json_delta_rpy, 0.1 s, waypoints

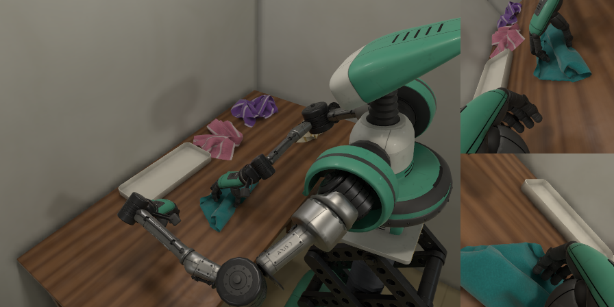R 462 117 802, 11 1 -99, 97 21 11, 55, tips 15 12 125, 21 82 126, 4 82 125, -13 82 121, -27 83 109. L 504 352 867, 2 -1 -100, -26 97 -1, 51, tips 14 -14 124, 21 -79 125, 4 -80 126, -13 -80 122, -28 -82 109. Base. Camera -70 814 1708, 46 -63 -62, -83 -56 -4

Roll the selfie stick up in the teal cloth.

{"right": {"position": {"x": -0.3, "y": -0.6, "z": 0.8}, "rotation": {"roll": 0.0, "pitch": 0.0, "yaw": -0.5}, "grip": 0.50, "thumb": {"thumb_x": 0.0, "thumb_y": 3.9, "thumb_z": 0.0}, "index": {"index_x": 0.0, "index_y": -4.9, "index_z": 0.0}, "middle": {"middle_x": 0.1, "middle_y": -4.9, "middle_z": 0.0}, "ring": {"ring_x": 0.0, "ring_y": -4.9, "ring_z": 0.0}, "little": {"little_x": 0.0, "little_y": -4.8, "little_z": 0.0}}, "left": {"rotation": {"roll": 0.2, "pitch": -0.1, "yaw": -0.7}, "grip": 0.54, "thumb": {"thumb_x": -0.2, "thumb_y": 0.7, "thumb_z": 0.0}, "index": {"index_x": 0.0, "index_y": -0.4, "index_z": -0.1}, "middle": {"middle_x": 0.4, "middle_y": -0.4, "middle_z": 0.0}, "ring": {"ring_x": 0.0, "ring_y": -0.2, "ring_z": 0.0}, "little": {"little_x": 0.4, "little_y": 0.4, "little_z": -0.2}}, "base": {"forward": -0.5, "left": 0.0, "turn_left": 0.0}}
